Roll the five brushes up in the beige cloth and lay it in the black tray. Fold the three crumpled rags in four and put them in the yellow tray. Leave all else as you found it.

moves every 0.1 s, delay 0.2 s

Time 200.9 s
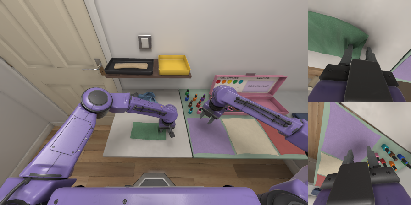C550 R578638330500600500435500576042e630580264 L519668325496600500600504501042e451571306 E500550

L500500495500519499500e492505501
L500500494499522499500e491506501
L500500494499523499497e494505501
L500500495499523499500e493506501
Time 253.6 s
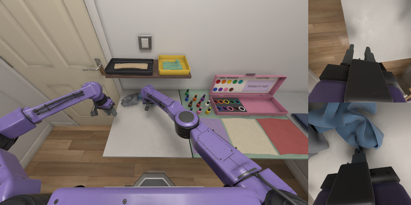C550 R491670382499597525600499506002e533594299 L434641341514599501596487475036e378576273 E500550

R499501499500500500504
hold
hold
R500501500
hold
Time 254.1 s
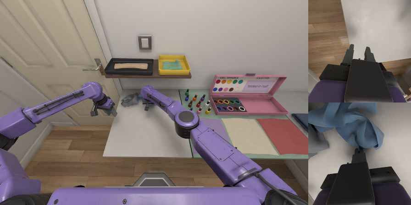C550 R491670382500597525600499506002e534594299 L434641341514599501596487475036e378576273 E500550

hold
hold
R500499498
R501498494
R502496488
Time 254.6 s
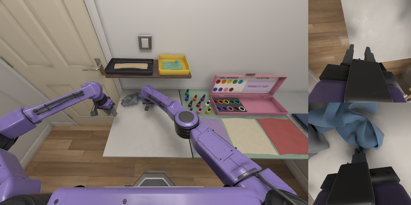C550 R491669382500597525600499506002e533594299 L434641341514599501596487475036e378576273 E500550

R504495482499499500500e542493515 L501500500
R507494473497496499500e544492513 L503501500500501501500
R509495464495492499500e547492510 L505502501500503502500
R512495459493490498500e545491507 L507504503500503502500
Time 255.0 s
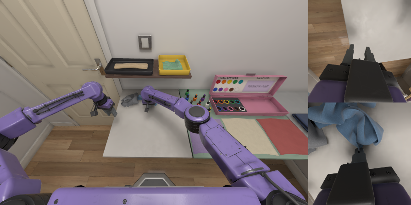C550 R491668377500597525600499507002e544592303 L434641341514599501596486475036e378576273 E500550

R514497458493489498500e540492505 L510505504500503502500
R515498458493490498500e537493502 L511506504500503502500
R515498458494491498500e533494501 L513506503500503502500
R515499458494491498500 L513506503500503502500
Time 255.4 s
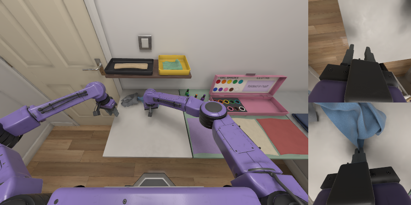C550 R495667364499598519598498518002e560589307 L437642342512599500595489472036e380576275 E500550

R515499459494491498500 L514507503501503502500
R515499459494491498500 L514507503
R515499458494490498500e525494497 L514507502501503502500
R514500458494490498500e523498496 L513506501500503502500
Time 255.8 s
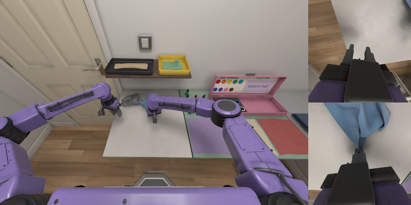C550 R500666350499599513596497529002e571586307 L441645343509600500594491468036e383577279 E500550

R514500458495490499500e524498495 L514506500500503503500
R513500459496491499500e521498495 L514505500500503503500
R513501459496491499500e522498494 L514506499500503503500
R513501459496490499500e520498494 L514506500500503503500
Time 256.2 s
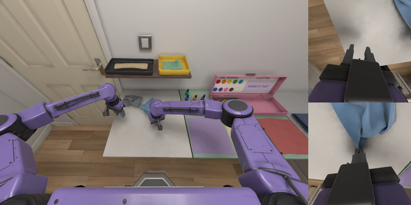C550 R505666335499600507592498540002e580585306 L446647343507600500594494465036e386577283 E500550

R513502458496490499500e518499494 L515506500500503503500
R512501458496490499500e517499494 L516506500501503503500
R512502460497491499500 L515506500501503503500
R510502466497492500500 L513505499500503502500
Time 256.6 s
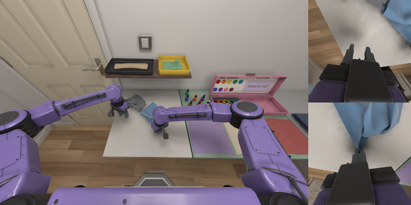C550 R510666321500600503587499550002e587584303 L451649344503600499592497462036e390578287 E500550

R508502473498494500500 L510504499500502502500
R505501484 L506502500
hold
hold
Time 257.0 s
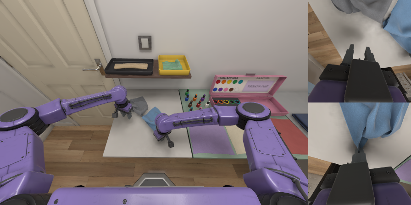C550 R513667310500600500582500557002e592584302 L455651343500600500591500459036e393578290 E500550

hold
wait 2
L506502504500497500500
L512505509500492500504
L521508517500486500500e521506515
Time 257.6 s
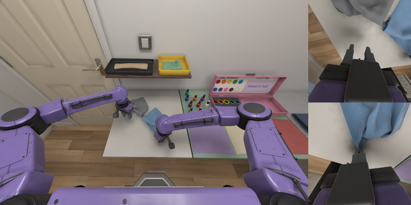C550 R514667309500600500582500558002e592583302 L456651344500600500591500459036e394578290 E500550

R500500500 L527510522500482500506
L529512523500479500500
L528512522500478499500
L525512520501477499500
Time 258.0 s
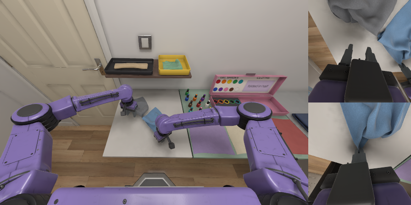C550 R514667309500600500582500558002e592583301 L463653349500600499597500474042e400579295 E500550

L521512517501477500505
L517513514501477500500e523507509
L513513511501479500500e516508505
L509514507501485500500
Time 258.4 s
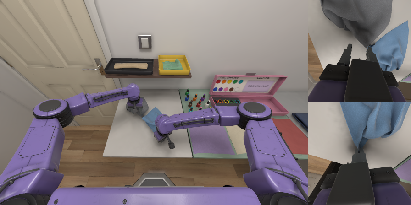C550 R513667309500600500582500558002e592583302 L471658356500600499600500501047e411580301 E500550

L505514505
L503514503
L502514503
L503514502
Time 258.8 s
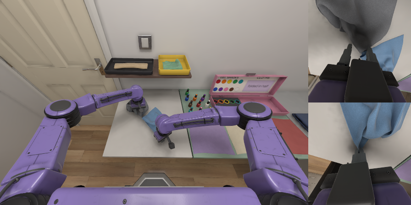C550 R513667309500600500582500558002e592583301 L474663359500600500598500518047e416583303 E500550

L502514502
L501512501
L500509500
L500505500
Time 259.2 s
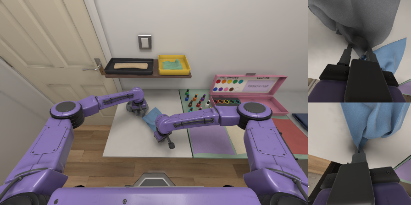C550 R513667309500600500582500558002e592583302 L475668360500600500598500518047e419585303 E500550

hold
hold
hold
L500501500500500500493
hold
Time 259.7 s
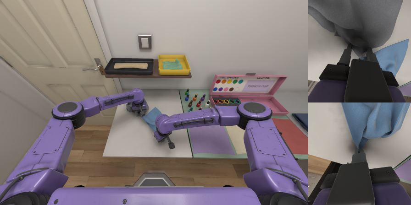C550 R513667309500600500582500558002e592583302 L475669360500600500598500518047e419586303 E500550

L500500500500500500497
hold
L500500500500500500494
hold
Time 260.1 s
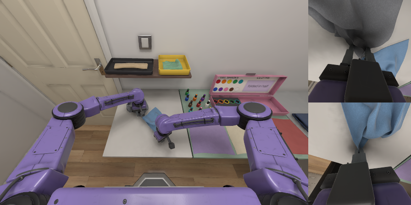C550 R513667309500600500582500558002e592583302 L475669360500600500598500518037e420586303 E500550

hold
hold
L500500500500500500493
hold
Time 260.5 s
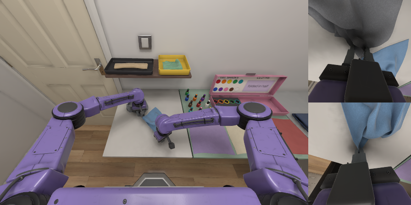C550 R513667309500600500582500558002e592583302 L475669360500600500598500518031e420586303 E500550

L500500500500500500497
hold
L500500499500500500494
hold
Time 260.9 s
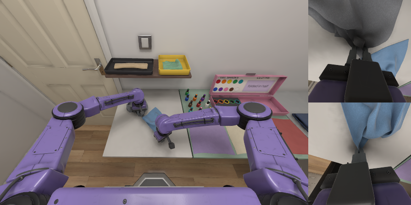C550 R513667309500600500582500558002e592583302 L475669360500600500598500518021e420586303 E500550

hold
hold
L500500500500500500494
hold
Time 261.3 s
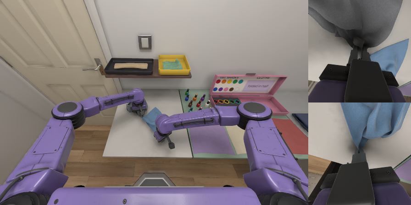C550 R513667309500600500582500558002e592583302 L475669359500600500598500518015e419586303 E500550

L500501500500500500497
hold
L500501500500500500497
hold
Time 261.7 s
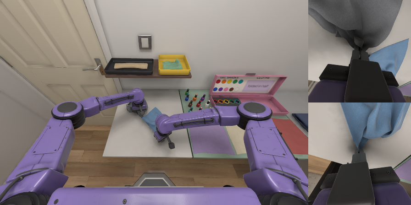C550 R513667309500600500582500558002e592583302 L475669360500600500598500518008e419586303 E500550

L500502500500500500497
hold
hold
L499502501
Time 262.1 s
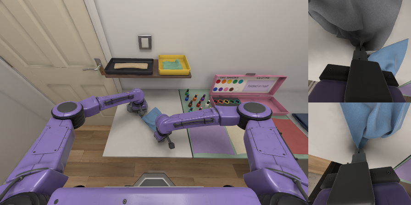C550 R513667309500600500582500558002e592583302 L475669360500600500598500518003e419586303 E500550

L498501503
L497501504
L495500506
L495500506
L494499507500500500500e500504499
L494499507
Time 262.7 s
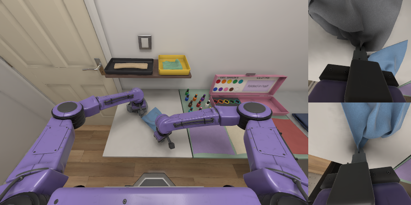C550 R513667309500600500582500558002e592583302 L474669361500600500598500518003e419586303 E500550

L494498508
L493499508
L494498508
L493498508
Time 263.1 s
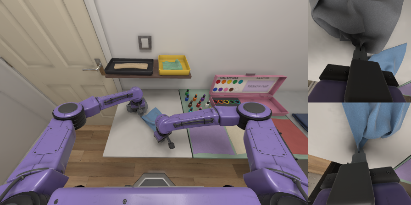C550 R513667309500600500582500558002e592583302 L472669363500600500598500518003e420587303 E500550

L493498508
L494499507
L495499506
hold
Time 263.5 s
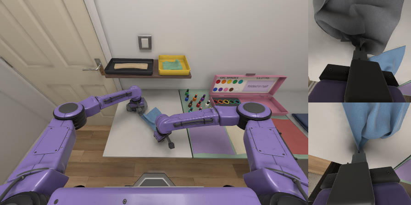C550 R513667310500600500582500558002e592583302 L471668365501600499598499518003e420587303 E500550

L496499503
hold
hold
hold
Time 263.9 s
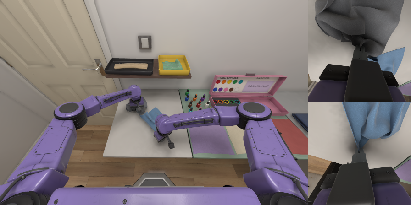C550 R513667310499600501582500558002e592583302 L470668366501600499598499518003e420587303 E500550

hold
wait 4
L496500503
L495500504
L494500505
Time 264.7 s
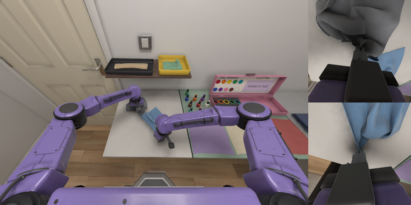C550 R513667310499600501582500558002e592583302 L470668366501600499598499518003e420587303 E500550

L493500506
hold
hold
hold
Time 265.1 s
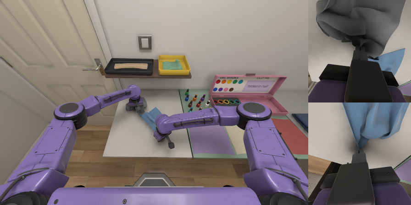C550 R513667310499600501582500558002e592583302 L469668367501600499598499518003e421587303 E500550

L495499504
L493499505
L492499506
L492500506
L493500505
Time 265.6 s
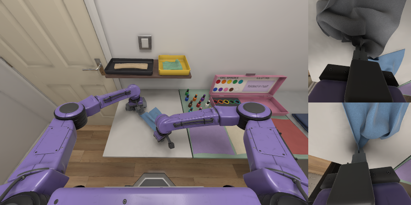C550 R513667310499600501582500558002e592583302 L469668367501600499598499518003e421588303 E500550

hold
hold
R502501496498500499500 L493499505
L491499506
L490500508
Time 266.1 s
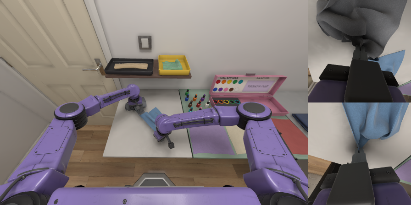C550 R513667310499600501582500558002e592583302 L468668368501600499598499518003e421588303 E500550

L490500508
hold
hold
hold
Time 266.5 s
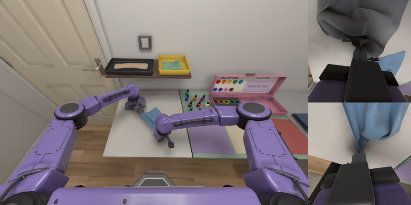C550 R513667310499600501582500558002e592583302 L467668369502600499598499518003e421588303 E500550

L492499506
L491499507
L490499508
L489500508
hold
